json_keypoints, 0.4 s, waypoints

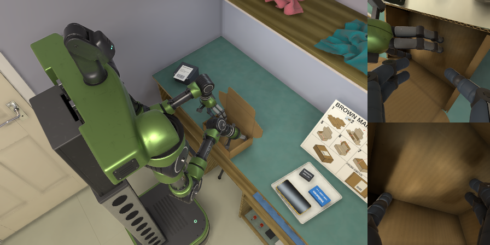R 520 -32 779, 29 26 -92, -61 79 3, 118, tips 0 -68 145, 12 69 145, -12 65 147. L 503 61 856, 11 -62 -78, -11 77 -63, 54, tips 0 34 145, 12 -38 146, -12 -38 147. Base. Camera -48 -636 2121, 25 52 -82, 82 -57 -11
{"right": {"points": [485.3, -63.2, 889.8, 561.9, -87.1, 777.2, 478.5, 22.1, 781.2], "thumb": [0.0, -67.6, 144.9], "index": [11.5, 69.0, 145.0], "middle": [-11.5, 65.0, 146.9]}, "left": {"points": [489.0, 135.5, 949.6, 498.5, 89.9, 833.0, 507.0, 32.7, 879.6], "thumb": [0.0, 33.6, 145.4], "index": [11.5, -37.9, 146.3], "middle": [-11.5, -37.5, 146.6]}, "base": [0.0, 0.0, 0.000]}

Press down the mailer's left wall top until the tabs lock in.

{"right": {"points": [488.4, -63.3, 888.0, 564.0, -85.6, 775.5, 482.9, 20.7, 779.3], "thumb": [0.0, -65.3, 145.4], "index": [11.5, 64.8, 146.7]}, "left": {"points": [492.2, 134.5, 948.3, 499.9, 101.9, 821.1, 512.2, 19.0, 888.6], "thumb": [0.0, 69.6, 142.4], "index": [11.5, -35.9, 146.3], "middle": [-11.5, -35.5, 146.6]}, "base": [-0.1, -0.1, 0.000]}
